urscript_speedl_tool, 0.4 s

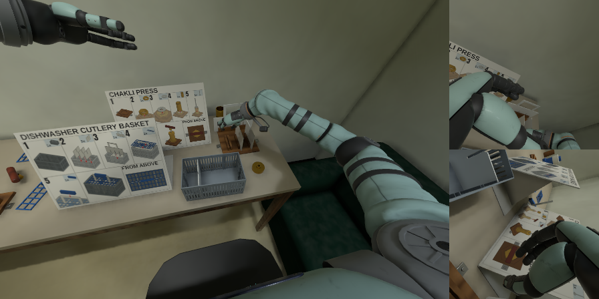R 19 425 483, -16 89 44, -98 -8 -20, 26, tips 13 20 105, 18 59 105, 3 58 105. L -176 72 326, 94 22 27, 34 -40 -85, 81, tips 13 10 103, 18 -89 104, 3 -89 105. Base. Head -12 46. Camera 1436, 1 76 65, 100 -1 0

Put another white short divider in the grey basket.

speedl(in_tool([-0.108, -0.150, 0.088, -0.01, -0.03, -0.01]), a=5) # right
rq_move(170) # right
set_thumb([0.000, 0.000, 0.000]) # right
set_index([0.000, 0.000, 0.000]) # right
set_middle([0.000, 0.000, 0.000]) # right
speedl(in_tool([0.000, 0.000, 0.001, 0.00, 0.00, 0.00]), a=5) # left
rq_move(0) # left
set_thumb([0.000, 0.000, 0.000]) # left
set_index([0.000, 0.000, 0.000]) # left
set_middle([0.000, 0.000, 0.000]) # left
set_base([0.000, 0.000, 0.000])
set_head([0.00, 0.00])
